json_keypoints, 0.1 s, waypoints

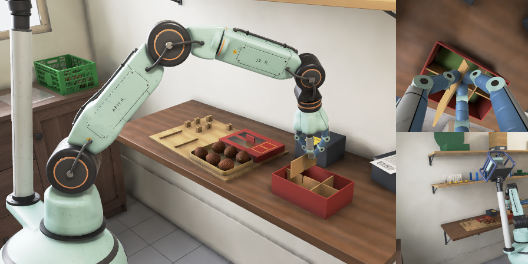R 510 -317 118, 21 2 -98, -1 -100 -3, 0, tips 0 -10 146, 5 4 146, -6 4 145. Base. Camera -412 -925 675, 59 70 -41, 75 -66 -5
{"arm": {"points": [485.3, -319.8, 235.2, 510.6, -306.8, 118.1, 510.3, -327.0, 117.6], "thumb": [0.0, -10.4, 145.9], "index": [5.4, 3.7, 145.8], "middle": [-6.3, 4.0, 145.2]}, "base": [0.0, 0.0, 0.000]}

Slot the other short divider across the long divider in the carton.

{"arm": {"points": [471.6, -318.6, 229.1, 506.1, -306.6, 114.3, 505.5, -326.8, 113.8], "thumb": [0.0, -0.4, 140.9], "index": [-4.6, -4.3, 138.8], "middle": [5.1, -3.4, 137.9]}, "base": [0.1, 0.5, 0.000]}
